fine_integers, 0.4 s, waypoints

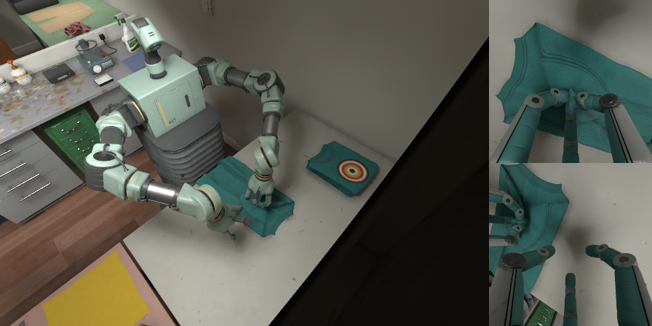R 606 -163 110, 0 25 -97, 1 -97 -25, 55, tips 0 -36 147, 31 18 147, -31 18 147. L 583 -9 46, 0 -17 -98, -52 -84 15, 1, tips 0 9 144, 7 -4 143, -7 -4 143. Base. Camera 932 -343 901, -48 39 -78, 68 73 -6
60640,-16337,10951,-28851,-200,-8,5520,0,-3568,14700,3066,1781,14707,-3096,1773,14694,58299,-878,4593,28611,-8014,638,125,0,945,14351,724,-364,14271,-747,-367,14281,0,0,0

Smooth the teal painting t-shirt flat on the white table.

60745,-16731,10979,-28940,-77,33,5509,0,-3518,14697,2995,1715,14698,-3067,1714,14685,58235,-951,4404,28671,-8087,626,2565,0,-1282,12815,-2081,1191,11821,2164,1221,11680,-10,-4,-1
